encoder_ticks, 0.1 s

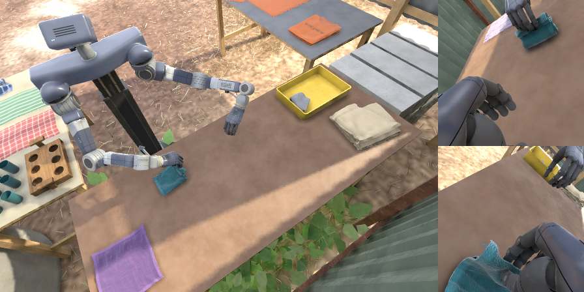R joints 3 47 -49 69 68 -74 -53, 474 104 882, -1 11 -99, -7 99 11, 3, tips 16 42 122, 21 60 125, 4 59 125, -13 55 122, -28 57 109. L joints 64 63 -46 47 86 -102 -91, 483 462 932, 5 -13 -99, -39 91 -14, 47, tips 15 -16 124, 21 -78 125, 4 -78 126, -13 -79 121, -28 -81 109. Torso joints 597. Base. Camera 1148 82 1959, -50 22 -84, 52 85 -9
2086,2579,1491,2831,2820,1209,1446,3,16,42,122,21,60,125,4,59,125,-13,55,122,-28,57,109,2778,2763,1521,2580,3028,893,1018,47,15,-16,124,21,-78,125,4,-78,126,-13,-79,121,-28,-81,109,597,0,0,2048

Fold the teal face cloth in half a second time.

2125,2557,1494,2852,2841,1208,1419,0,17,52,118,21,51,122,4,56,123,-13,55,122,-28,57,109,2778,2763,1521,2580,3029,892,1018,47,15,-16,124,21,-78,125,4,-78,126,-13,-78,121,-28,-80,109,596,0,0,2048
